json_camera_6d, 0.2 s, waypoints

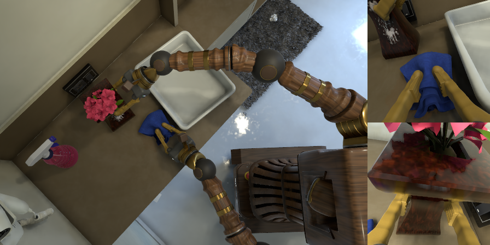R -223 -65 922, -76 52 38, -50 -85 16, 56. L -74 26 991, -66 -59 47, 71 -70 12, 14. Camera 1009, 0 -17 -98
{"right": {"position": [-0.223, -0.065, 0.922], "rotation": [-0.405, 0.071, -0.911, -0.503, -0.850, 0.157], "gripper": 0.056}, "left": {"position": [-0.074, 0.026, 0.991], "rotation": [-0.254, -0.412, -0.875, 0.705, -0.698, 0.124], "gripper": 0.014}}

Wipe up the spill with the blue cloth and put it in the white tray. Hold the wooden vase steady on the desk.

{"right": {"position": [-0.224, -0.064, 0.923], "rotation": [-0.406, 0.070, -0.911, -0.498, -0.853, 0.156], "gripper": 0.047}, "left": {"position": [-0.096, 0.063, 0.988], "rotation": [-0.258, -0.416, -0.872, 0.711, -0.693, 0.121], "gripper": 0.008}}
